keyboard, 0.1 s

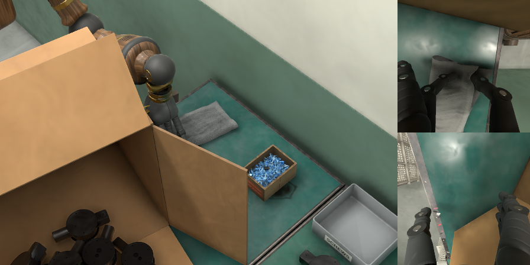R -650 1346 514, 0 100 0, 75 0 66, 126, tips 0 -75 145, 23 74 147, 0 74 147, -23 74 147. L -179 1393 1091, -9 99 -8, -60 1 80, 25, tips 0 23 145, 23 -99 132, 0 -19 146, -23 -101 131. Camera 2166, -4 79 62, 100 6 0

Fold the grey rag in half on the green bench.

L> d3 s3 x1 thumb 0 -1 0
